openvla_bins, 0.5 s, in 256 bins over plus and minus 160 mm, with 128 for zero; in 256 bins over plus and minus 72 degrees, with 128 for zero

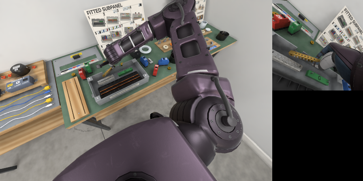R -150 -151 580, -1 44 90, -40 -83 39, 1, tips 13 29 104, 14 48 105, 6 38 53, -8 35 47, -18 35 43. Base. Camera 1378, 0 -47 -88

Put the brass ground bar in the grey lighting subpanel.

128 116 106 128 128 128 0 128 128 128 128 128 128 128 128 128 128 128 128 128 128 128 128 128 128
